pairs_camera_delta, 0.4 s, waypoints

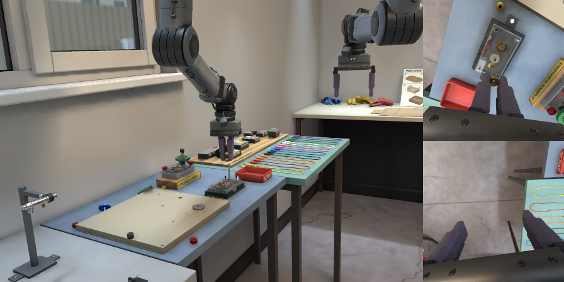R 461 -157 1255, 6 98 21, -91 -4 40, 94. L 52 52 1291, 5 98 21, -96 -1 29, 15. Base. Camera 1239, -6 -98 -21

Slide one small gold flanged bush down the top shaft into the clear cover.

R: position x=+0 y=+0 z=+0 rotation rx=+0.0 ry=+0.0 rz=+0.1 | L: position x=+5 y=+1 z=+2 grip=-15 | base forward=+0 left=+0 turn_left=+0.0
